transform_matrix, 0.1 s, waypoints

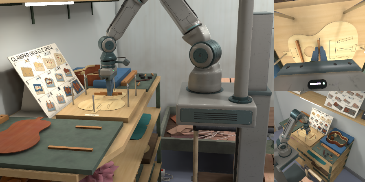R 486 48 940, 0 0 -100, 1 100 0, 6. Base. Camera 81 1357 1346, 20 -94 -28, -98 -20 -4
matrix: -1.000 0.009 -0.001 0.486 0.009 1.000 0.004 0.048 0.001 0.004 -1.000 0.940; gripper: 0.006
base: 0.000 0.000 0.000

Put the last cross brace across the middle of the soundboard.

matrix: -1.000 -0.001 -0.004 0.486 -0.001 1.000 0.000 0.048 0.004 0.000 -1.000 0.924; gripper: 0.000
base: 0.001 0.000 -0.001
